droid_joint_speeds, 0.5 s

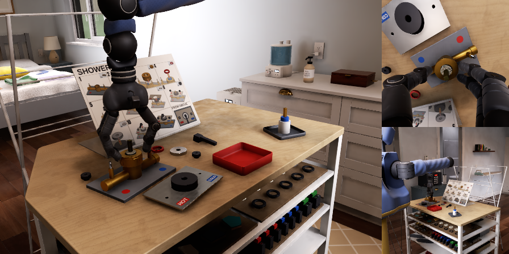R joints 94 8 -103 81 -78 6 108, 786 107 89, 0 0 -100, 57 82 0, 59, tips 0 -42 177, 15 39 178, -15 40 178. Torso joints 742. Camera 233 694 420, 50 -80 -33, -85 -52 -4

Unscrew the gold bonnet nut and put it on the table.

[0.06, -0.01, -0.12, 0.02, 0.11, 0.06, 0.94, 0.61, 0.000, 0.000, 0.000, 0.000, 0.000, 0.000, 0.000, 0.000, 0.000, -0.005]
